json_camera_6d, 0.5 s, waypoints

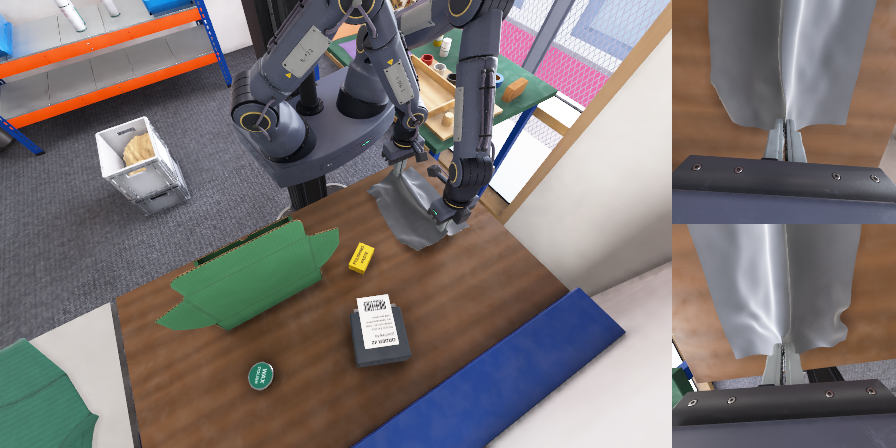R 193 -164 932, 4 52 85, -90 40 -20, 3. L 294 4 826, 4 52 85, 89 -40 20, 2. Base. Camera 784, -4 -52 -86
{"right": {"position": [0.193, -0.164, 0.932], "rotation": [0.443, 0.758, -0.479, -0.896, 0.396, -0.203], "gripper": 0.003}, "left": {"position": [0.294, 0.004, 0.826], "rotation": [-0.450, -0.753, 0.480, 0.892, -0.404, 0.203], "gripper": 0.002}, "base": [0.000, 0.000, 0.000]}

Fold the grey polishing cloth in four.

{"right": {"position": [0.215, -0.206, 0.845], "rotation": [0.494, 0.734, -0.466, -0.869, 0.440, -0.228], "gripper": 0.005}, "left": {"position": [0.327, -0.041, 0.740], "rotation": [-0.495, -0.734, 0.465, 0.868, -0.440, 0.229], "gripper": 0.000}, "base": [0.000, 0.000, 0.000]}
